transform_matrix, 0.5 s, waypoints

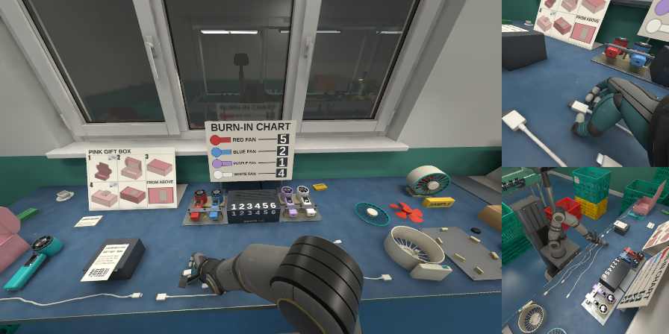R 336 355 0, -9 57 -82, 99 16 0, 16, tips 14 19 91, 14 59 92, 5 37 62. Base. Camera 29 155 617, 85 -4 -53, -4 -100 0
matrix: -0.134 0.987 -0.091 0.336 0.807 0.162 0.568 0.355 0.575 0.003 -0.818 0.000; gripper: 0.016; thumb: 0.014 0.019 0.091; index: 0.014 0.059 0.092; middle: 0.005 0.037 0.062
base: 0.000 0.000 0.000

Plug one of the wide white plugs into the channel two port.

matrix: -0.134 0.987 -0.091 0.336 0.807 0.162 0.569 0.356 0.576 0.002 -0.818 -0.003; gripper: 0.009; thumb: 0.015 0.024 0.090; index: 0.015 0.054 0.091; middle: 0.006 0.037 0.063
